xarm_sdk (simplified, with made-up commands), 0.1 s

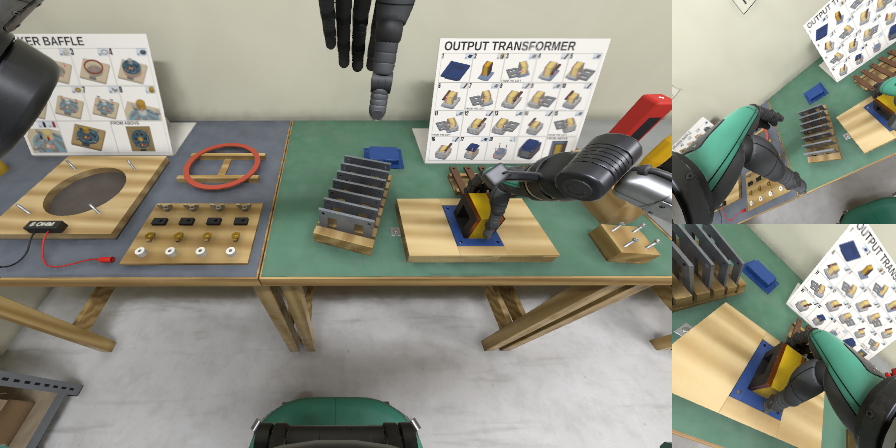R 494 -296 68, 1 0 -100, 100 2 1, 90, tips 15 -7 124, 21 99 125, 4 99 126, -13 100 122, -27 96 107. L 429 -39 344, 0 0 -100, -100 0 0, 96, tips 15 12 123, 21 -106 124, 4 -106 125, -13 -107 122, -28 -104 102. Base. Head 0 42. Camera 146 0 449, 64 0 -77, 0 -100 0
right.set_servo_cartesian([494.0, -296.2, 67.9, 179.2, 0.3, 91.0])
right.set_gripper_position(800)
right.move_thumb(15.5, -6.5, 124.4)
right.move_index(21.1, 98.9, 125.4)
right.move_middle(4.3, 98.6, 125.7)
right.move_ring(-12.8, 99.6, 122.0)
right.move_little(-26.9, 95.7, 106.6)
left.set_servo_cartesian([429.3, -38.5, 344.0, 179.8, 0.0, -90.0])
left.set_gripper_position(850)
left.move_thumb(15.1, 12.0, 123.1)
left.move_index(21.1, -105.7, 124.2)
left.move_middle(4.0, -106.2, 125.3)
left.move_ring(-12.5, -106.9, 121.6)
left.move_little(-28.1, -104.4, 102.2)
base.move(0.0, 0.0, 0.0)
head.move(-0.1, 42.0)

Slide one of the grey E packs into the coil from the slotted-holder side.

right.set_servo_cartesian([493.2, -296.2, 69.5, 179.2, 0.3, 91.0])
right.set_gripper_position(803)
right.move_thumb(15.6, -6.6, 124.4)
right.move_middle(4.4, 99.0, 125.7)
right.move_ring(-12.3, 100.0, 122.0)
right.move_little(-28.1, 99.8, 104.6)
left.set_servo_cartesian([429.4, -38.5, 344.1, 179.8, 0.0, -90.0])
base.move(0.1, 0.1, 0.0)
